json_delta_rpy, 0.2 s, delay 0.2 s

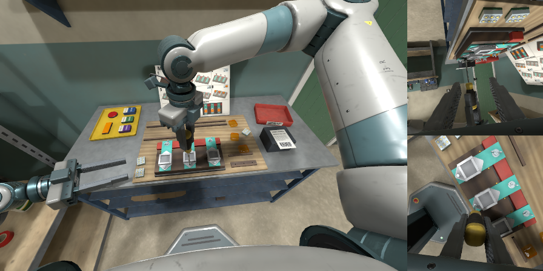R 419 17 211, -1 2 -100, 78 -62 -2, 29. L 373 239 155, 33 -91 -26, 94 34 0, 54. Base. Camera 130 -7 574, 65 -7 -75, -11 -99 0

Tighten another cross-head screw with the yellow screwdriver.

{"right": {"position": {"x": -0.5, "y": -0.1, "z": 0.0}, "rotation": {"roll": 0.1, "pitch": 0.0, "yaw": -9.2}, "grip": 0.16}}
